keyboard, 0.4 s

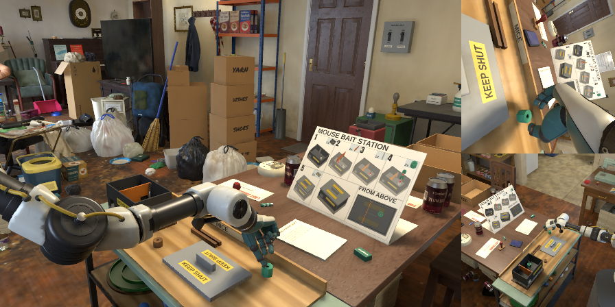R 96 536 786, 41 90 -12, 28 0 96, 37, tips 15 21 124, 24 73 125, 6 73 125, -10 40 66, -22 39 60. Base. Camera 600, 0 32 95, 100 -1 0

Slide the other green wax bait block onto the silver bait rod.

> d3 f2 s2 e1 x1
